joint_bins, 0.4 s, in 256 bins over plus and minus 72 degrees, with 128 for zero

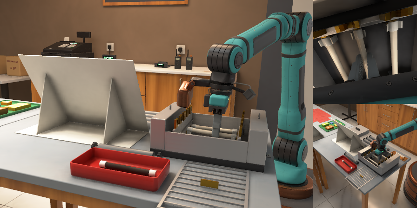R joints -4 10 97 -2 72 66, 750 45 34, 2 -4 -100, 87 49 0, 12. Camera 1440 533 296, -65 -73 -21, -75 67 3

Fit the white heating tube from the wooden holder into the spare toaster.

129 129 128 132 129 126 18
